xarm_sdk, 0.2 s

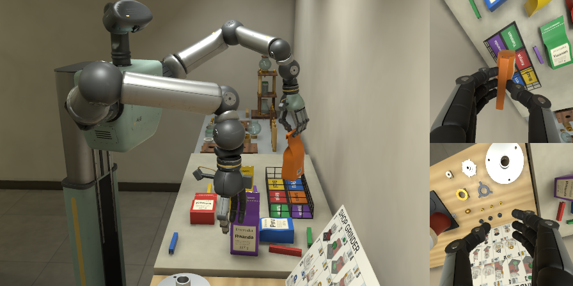R 542 -356 266, 0 0 -100, 0 100 0, 38, tips 0 -29 145, 23 27 147, 0 27 147, -23 27 147. L 595 295 316, 12 2 -99, -94 32 -10, 8, tips 0 15 143, 23 -11 146, 0 -11 146, -23 -11 146. Base. Camera 843 -1321 821, -31 89 -32, 95 33 -1
right.set_servo_cartesian([542.1, -355.7, 265.5, 180.0, -0.1, 180.0])
right.set_gripper_position(256)
right.move_thumb(0.0, -28.7, 145.1)
right.move_index(23.0, 27.0, 146.6)
right.move_middle(0.0, 27.0, 146.6)
right.move_ring(-23.0, 27.0, 146.6)
left.set_servo_cartesian([594.6, 295.3, 316.0, -174.0, 3.3, -108.3])
left.set_gripper_position(54)
left.move_thumb(0.0, 14.7, 142.6)
left.move_index(23.0, -11.0, 146.4)
left.move_middle(0.0, -11.0, 146.2)
left.move_ring(-23.0, -11.1, 145.9)
base.move(0.0, 0.0, 0.0)

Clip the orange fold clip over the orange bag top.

right.set_servo_cartesian([541.5, -356.0, 265.5, 179.9, -0.2, 180.0])
right.set_gripper_position(259)
right.move_thumb(0.0, -29.0, 145.4)
right.move_index(23.0, 27.5, 146.8)
right.move_middle(0.0, 27.5, 146.8)
right.move_ring(-23.0, 27.5, 146.8)
left.set_servo_cartesian([601.8, 346.1, 291.1, -172.6, 0.7, -88.9])
left.set_gripper_position(0)
left.move_thumb(0.0, -18.0, 122.8)
left.move_index(23.0, 11.0, 135.4)
left.move_middle(0.0, 10.3, 136.5)
left.move_ring(-23.0, 10.3, 135.5)
